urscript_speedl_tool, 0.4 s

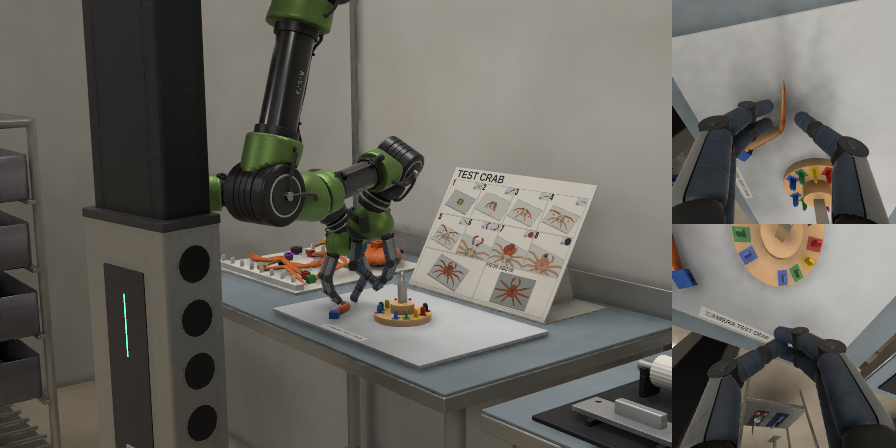R 72 446 1778, 12 99 -10, 94 -15 -32, 0, tips 0 -5 139, 12 -2 144, -12 -2 144. L 8 519 1971, -5 100 -4, 93 6 37, 23, tips 0 20 146, 12 -19 147, -12 -20 147. Base. Camera 1436, 0 18 98, 100 2 0

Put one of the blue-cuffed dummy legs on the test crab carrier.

speedl(in_tool([0.000, 0.000, 0.000, 0.00, 0.00, 0.00]), a=5) # right
rq_move(248) # right
set_thumb([0.000, -0.025, 0.010]) # right
set_index([0.000, 0.021, 0.010]) # right
set_middle([0.000, 0.021, 0.010]) # right
speedl(in_tool([-0.001, 0.000, 0.005, 0.00, 0.00, 0.00]), a=5) # left
rq_move(213) # left
set_thumb([0.000, -0.006, 0.000]) # left
set_index([0.000, 0.008, 0.000]) # left
set_middle([0.000, 0.009, 0.000]) # left
set_base([0.000, 0.000, 0.000])
